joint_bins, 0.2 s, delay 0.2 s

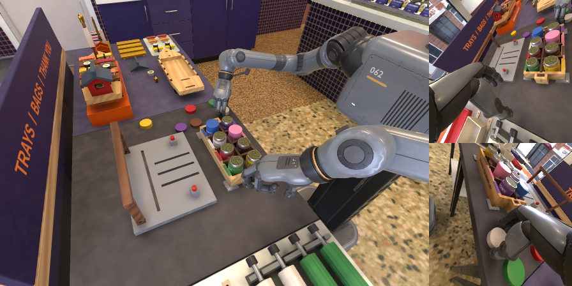R joints -25 48 30 116 85 -80 -50, 378 -464 16, 1 0 -100, 69 72 1, 48, tips 17 11 124, 26 76 125, 6 75 125, -13 40 67. L joints 102 73 -96 129 80 -40 38, 519 40 191, 0 0 -100, -68 73 0, 68, tips 16 -4 124, 27 -88 125, 6 -89 124, -13 -40 66. Torso joints 643. Base. Camera 751 222 620, -30 -62 -73, -91 43 1

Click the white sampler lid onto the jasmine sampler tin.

128 129 130 131 129 126 131 74 129 152 121 127 119 124 128 117 124 128 128 126 128 128 128 128 128 128 128 181 128 128 128 128 128 128 128 128 128 128 128 128 128 128 128 128
